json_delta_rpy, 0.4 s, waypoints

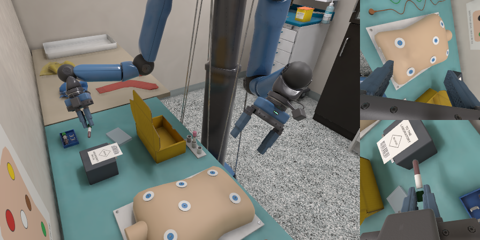R 470 -360 113, 26 55 -79, 65 -71 -28, 15. L 426 279 255, 56 -31 -77, 35 -76 55, 94. Base. Camera 982 354 706, -71 -39 -58, -48 88 0

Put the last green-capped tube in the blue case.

{"right": {"position": {"x": 1.9, "y": -113.6, "z": -30.6}, "rotation": {"roll": -13.3, "pitch": -5.6, "yaw": 15.4}, "grip": 0.12}, "left": {"position": {"x": 0.1, "y": 0.0, "z": -0.1}}, "base": {"forward": 0.0, "left": 0.1, "turn_left": 0.0}}
